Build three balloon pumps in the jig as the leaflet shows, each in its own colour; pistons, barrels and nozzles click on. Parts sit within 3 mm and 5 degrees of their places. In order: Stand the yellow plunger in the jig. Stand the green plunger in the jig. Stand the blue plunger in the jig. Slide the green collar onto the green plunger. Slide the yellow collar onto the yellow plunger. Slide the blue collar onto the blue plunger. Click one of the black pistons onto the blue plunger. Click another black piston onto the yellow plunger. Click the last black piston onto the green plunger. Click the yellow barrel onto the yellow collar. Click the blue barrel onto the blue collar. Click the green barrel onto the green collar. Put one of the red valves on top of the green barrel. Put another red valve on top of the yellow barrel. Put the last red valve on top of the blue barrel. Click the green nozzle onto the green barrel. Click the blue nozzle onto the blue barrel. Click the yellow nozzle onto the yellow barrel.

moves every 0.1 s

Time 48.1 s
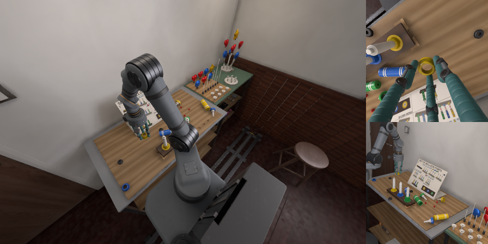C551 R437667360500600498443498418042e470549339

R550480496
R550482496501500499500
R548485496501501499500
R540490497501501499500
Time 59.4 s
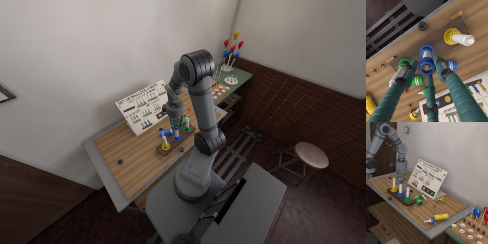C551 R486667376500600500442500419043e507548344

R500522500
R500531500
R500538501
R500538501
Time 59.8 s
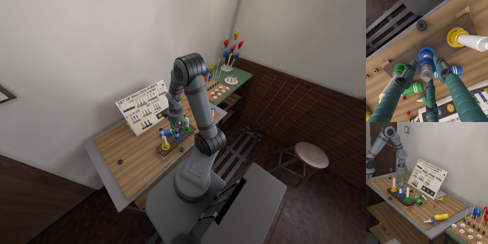C551 R486680376500600499442500419043e502555352

R500533500
R500525499
R500517500501500500513
R500508500
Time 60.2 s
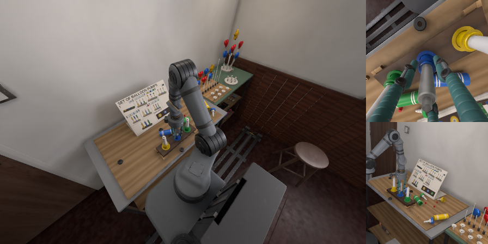C551 R486692376500600500442500419043e497562359

R500502500
hold
hold
hold
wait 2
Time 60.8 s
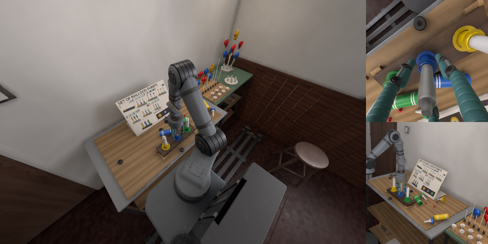C551 R486692376500600500442500419056e497562360

R500486500
R500471500
R500459499
R500452499500500500494
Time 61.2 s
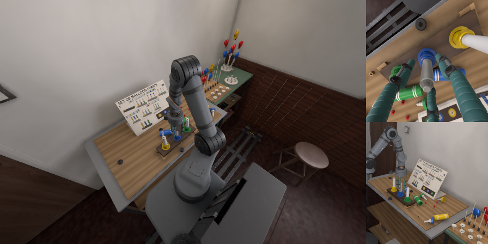C551 R486682376500600501442501419056e501555353

R501451500499500500500
R504455499498502500500
R512469498497507499500
R519484496495512497500
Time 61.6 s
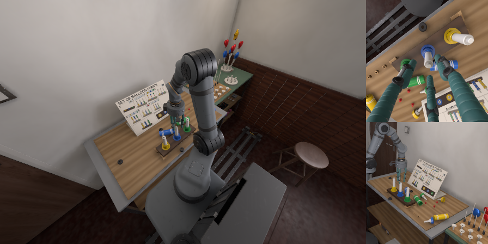C551 R488663376500600499438499421050e509546342

R522500493494515497500
R519513490495517497500
R513524487496517496500
R506530485497517496500
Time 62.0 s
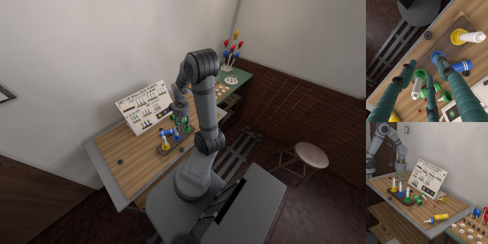C551 R496668372503600491421497439050e510548345

R501535482499517498500e490514516
R498538479501517499500e489516513
R498538474505517500500e488517504
R497535472507516501500e486518498
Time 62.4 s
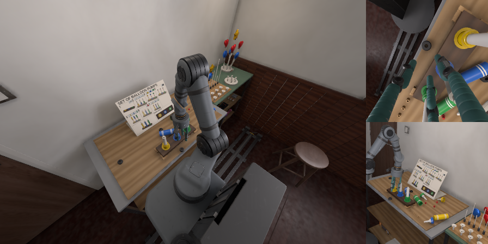C551 R496684362504600492408500461050e504555351

R497528475507512502500e488516493
R498519481506509503500e493513490
R500509489504505502500
hold
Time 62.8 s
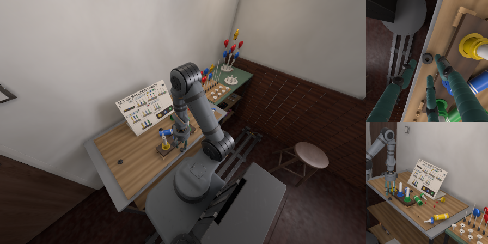C551 R495693354501600500403501475050e499560349

hold
R499500501
R500502501
R500511501
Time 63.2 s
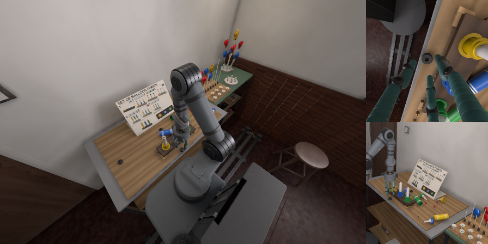C551 R495693354501600500403501475050e500560348

R500520500
R500524500
R500523500
R500518501
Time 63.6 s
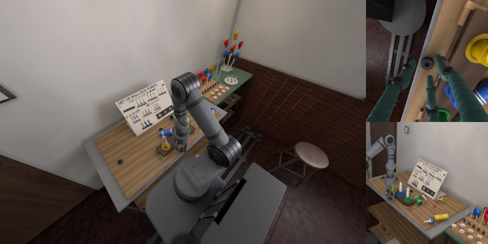C551 R495703354501600500403501475050e499570349

R500512501
R500506500
R500502500
hold
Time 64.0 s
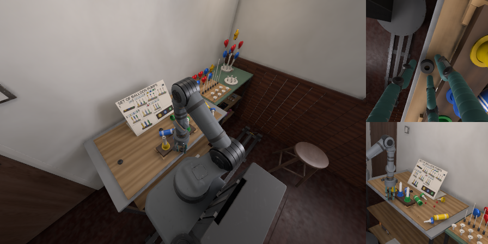C551 R495707354501600500403501475050e500574348

hold
R500500500500500500460
R500500500500500500460
R500500500500500500460
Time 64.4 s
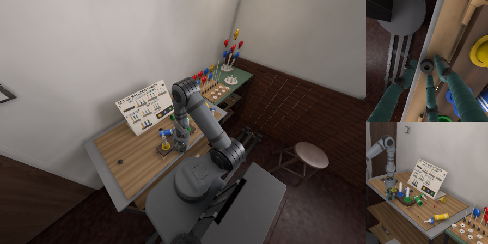C551 R495707354501600500403501475043e500574348

R500500500500500500460
R500500500500500500461
hold
hold
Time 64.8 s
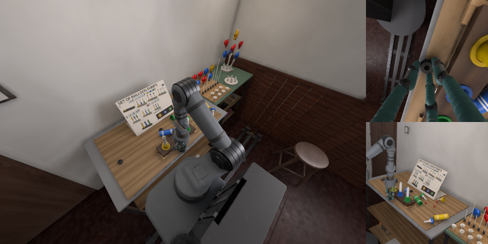C551 R495707354501600500403501475032e500574348

hold
hold
hold
R499487500499500501500
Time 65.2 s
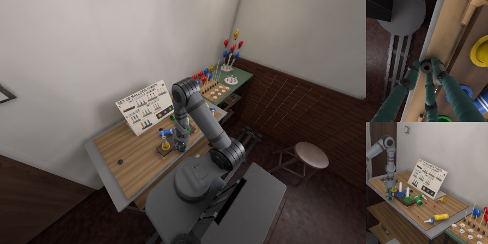C551 R495706354501600500403500475032e500574348

R499472502498500501500
R497462508494500501500
R494457515490499502500
R494451516492499501500
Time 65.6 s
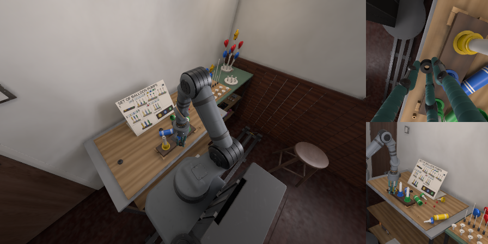C551 R494689359498600491403495474032e508562346

R498447514497500500500e515466489
R499445513502501499500
R498447515503501498500
R493456521504500498500
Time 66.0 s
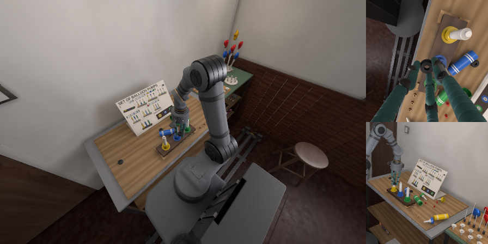C551 R492666366498600493403497475032e515549338

R487466527505500498500
R483480529505500498500
R484491525504500499500
R491498515
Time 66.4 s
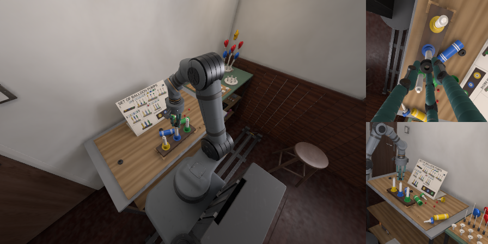C551 R486659376500600499403500475032e514548338

R497500505501500500500
hold
hold
R500509501
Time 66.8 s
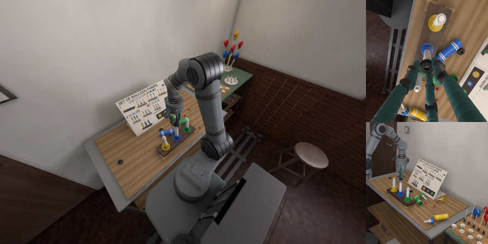C551 R486659377500600500403500475032e513548339

R500518501
R500518500
R500514500
R500512500
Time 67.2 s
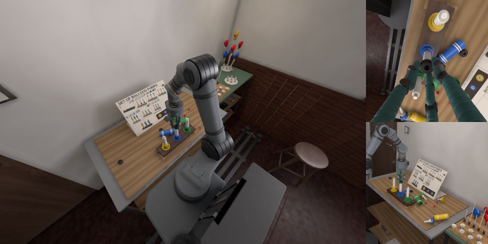C551 R486666377500600500403500475032e510551342

R500512500
R500512500
R501514499
R501515500
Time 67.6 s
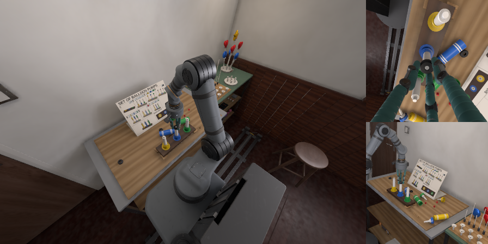C551 R485668378500600501403500475032e509552345

hold
R501508500
R501503499
R501499499
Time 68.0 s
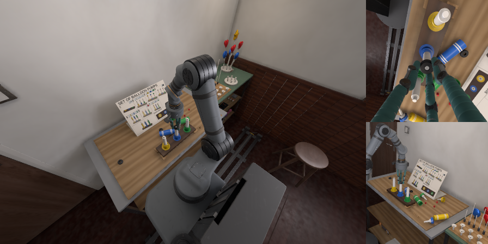C551 R486668377500600500403500475032e510551343

R500495499499500499500
R500495500
hold
hold
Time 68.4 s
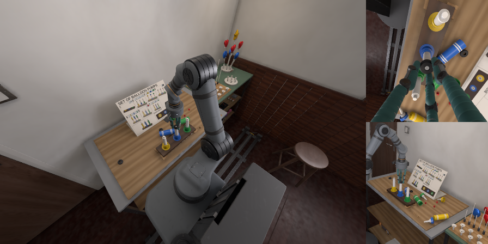C551 R486667377500600500403500475032e510551343

R501502499
R500505499500500500514
hold
R500501501
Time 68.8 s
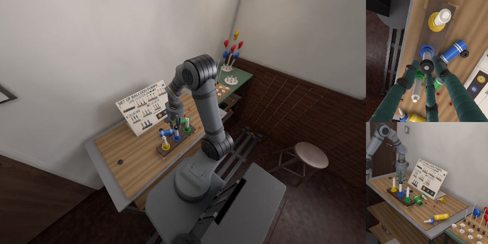C551 R486668377500600500403500475043e509551343

R500500501
R499498500500500500504
R497488499
R493478499
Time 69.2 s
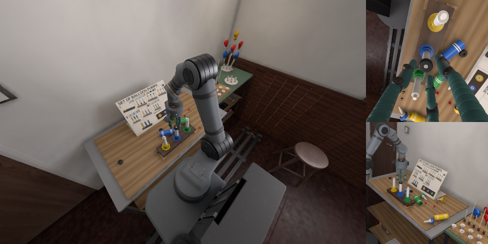C551 R485665376500600500403500475050e510550342

R479481497
R465490496
R453501494500499499500
R447509491e465511505
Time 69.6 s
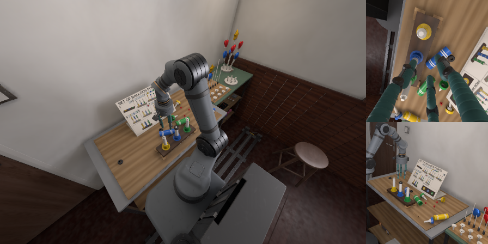C551 R469662374501600500403501474050e503550341

R447513487
R449514484
R450515481
R451517479
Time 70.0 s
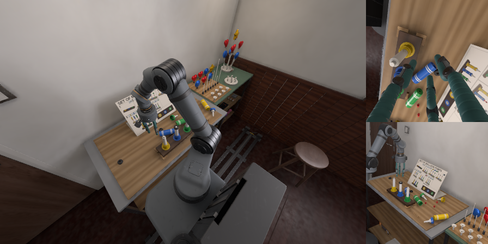C551 R446668367501600500403501474050e486555343

R453518476500500500500
R455519474
R455519472
R456519472499500501500
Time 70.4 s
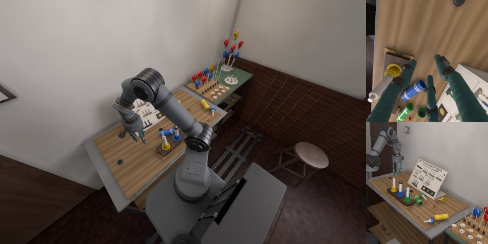C551 R426676356502600500403502474050e468561340

R456520472e465521490
R456520473e467522488
R456519472
R455519472
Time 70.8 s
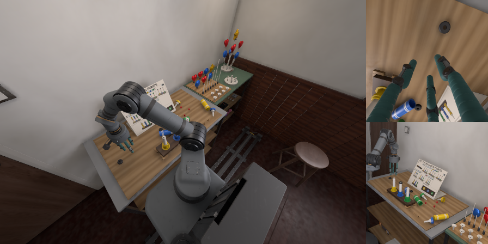C551 R406684343502600499403502474050e451571335

R455519473501500502500
R458518474
R466515478
R475511484
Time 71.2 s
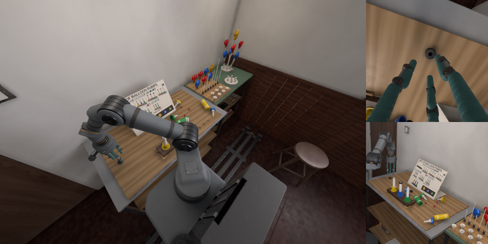C551 R390692333502600500403501474050e436580329

R487506493
R496501499
R500499501
R500500500500500501500
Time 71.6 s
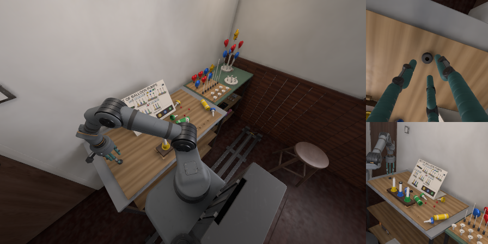C551 R388693332501600500403501474050e433582327

R500500500
R500502500
R500511500
R500521500
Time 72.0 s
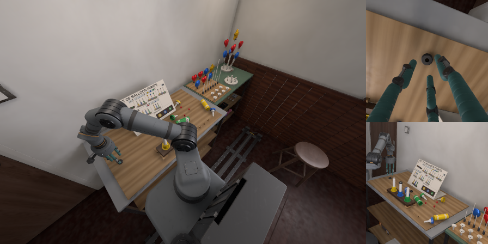C551 R388696332500600500403500474050e433583327

R500525500
R500524500
R500519500
R500514500
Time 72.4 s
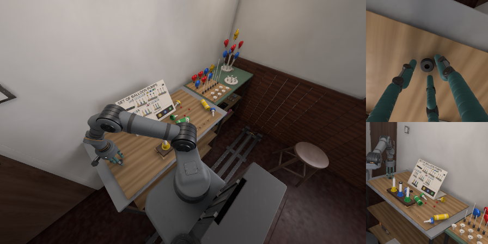C551 R388706332500600500403500474050e430590327

R500507500
R500502500
hold
hold
R500500500500500500460
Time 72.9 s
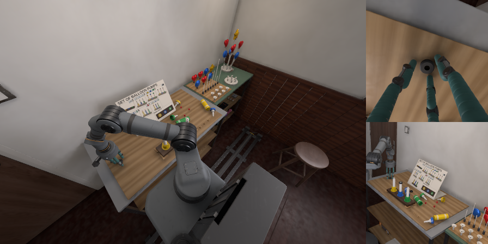C551 R388707332500600500403500474050e430591328

R500500500500500500460
R500500500500500500460
R500500500500500500460
R500500500500500500461
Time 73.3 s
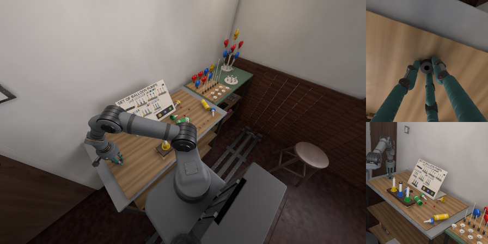C551 R388707332500600500403500474033e430591328

hold
hold
hold
hold
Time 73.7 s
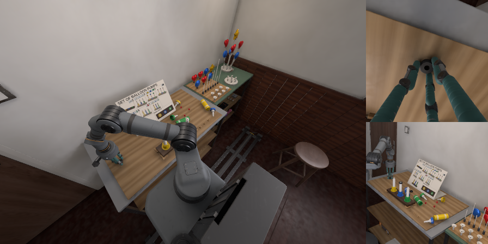C551 R388707332500600500403500474033e430591328

hold
R500487500e507494500
R502474501e512482500
R512465504e517473503
